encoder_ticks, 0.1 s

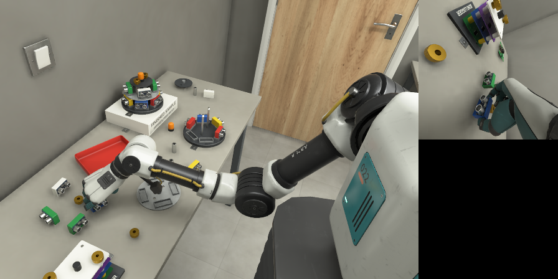R joints 26 4 79 25 -63 -73, 617 -225 30, 43 -25 -87, 51 86 0, 28, tips 15 16 124, 15 74 125, 6 44 71, -10 40 62, -21 39 56. Torso joints 378. Base. Camera 275 304 737, 5 -78 -63, -99 -13 7
2349,2096,2946,2336,1333,1217,28,15,16,124,15,74,125,6,44,71,-10,40,62,-21,39,56,378,0,0,2048

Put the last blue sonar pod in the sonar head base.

2339,2108,2994,2333,1302,1245,14,16,29,122,16,61,123,6,44,68,-10,40,60,-21,39,54,378,0,0,2048
